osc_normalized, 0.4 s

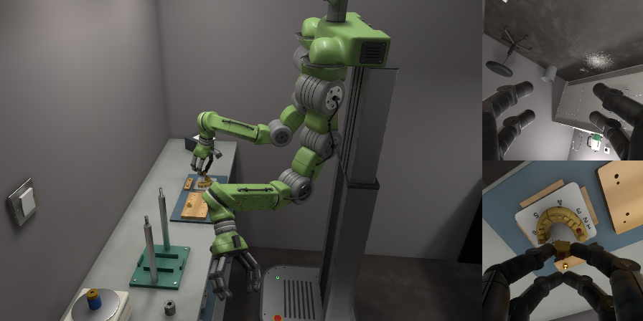R 523 -125 875, 19 -9 -98, 44 90 0, 15, tips 18 -15 147, 18 16 146, -18 7 146, -18 -6 146. L 285 611 956, -30 70 -65, -78 -57 -26, 66, tips 18 41 147, 18 -41 147, -18 -41 147, -18 41 147. Base. Camera 228 1288 1711, 7 -87 -48, -100 -9 1

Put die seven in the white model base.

[0.054, -0.126, -0.045, -0.007, 0.004, 0.466, 1.00, 0.000, 0.000, 0.000, 0.000, 0.000, 0.000, 0.000, 0.000, 0.000, 0.000, 0.000, 0.000, 0.000, 0.000, 0.000, 0.000, 0.000, 0.000, -0.05, 0.000, 0.000, 0.000, 0.000, 0.000, 0.000, 0.000, 0.000, 0.000, 0.000, 0.000, 0.000, 0.000, 0.000, 0.000]
